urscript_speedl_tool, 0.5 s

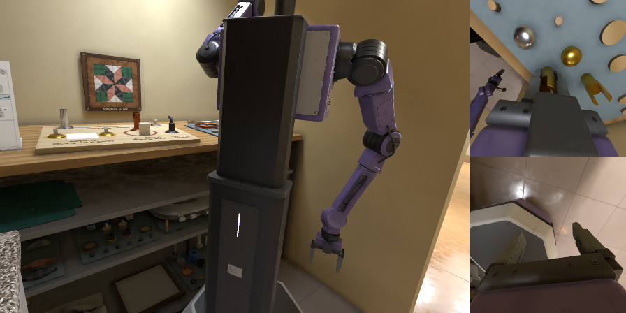R 413 660 845, 0 100 0, 90 0 -43, 94. L 98 189 1235, 0 100 0, 10 0 99, 29. Base. Camera 1082, 2 27 96, 100 -7 0

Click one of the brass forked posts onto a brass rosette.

speedl(in_tool([0.000, 0.000, 0.000, 0.00, 0.00, 0.00]), a=5) # right
rq_move(0) # right
speedl(in_tool([0.071, 0.025, -0.089, 0.00, 0.00, 0.00]), a=5) # left
rq_move(255) # left
set_base([0.000, 0.000, 0.000])
